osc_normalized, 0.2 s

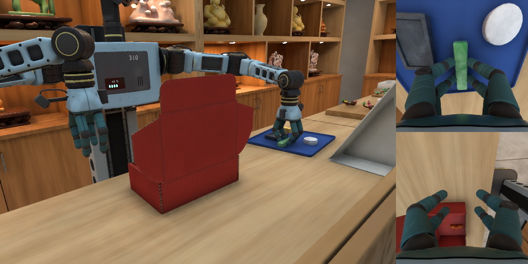R 433 -225 151, 0 0 -100, -100 0 0, 50, tips 18 -33 131, 19 33 131, -19 33 131, -19 -33 131. L 489 457 23, 0 0 -100, 100 5 0, 16, tips 19 14 131, 19 -18 131, -19 -16 131, -19 16 130. Base. Camera 1047 -365 342, -77 57 -28, 60 80 -4

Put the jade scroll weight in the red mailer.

[0.000, 0.000, 0.000, 0.000, 0.000, 0.000, 0.10, 0.000, 0.000, 0.000, 0.000, 0.000, 0.000, 0.000, 0.000, 0.000, 0.000, 0.000, 0.000, -0.001, 0.004, 0.153, 0.000, 0.000, 0.000, 0.98, 0.000, 0.000, 0.000, 0.000, 0.000, 0.000, 0.000, 0.000, 0.000, 0.000, 0.000, 0.000, 0.000, 0.000, 0.000]
